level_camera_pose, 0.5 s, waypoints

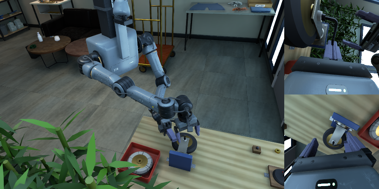R 184 807 691, 17 98 -6, -95 14 -26, 94. L 118 875 733, 35 0 -94, 0 -100 0, 5. Base. Camera 1014, -4 60 80, 100 7 0
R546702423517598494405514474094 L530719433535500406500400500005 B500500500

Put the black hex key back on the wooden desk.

L528719439505500400500400500000
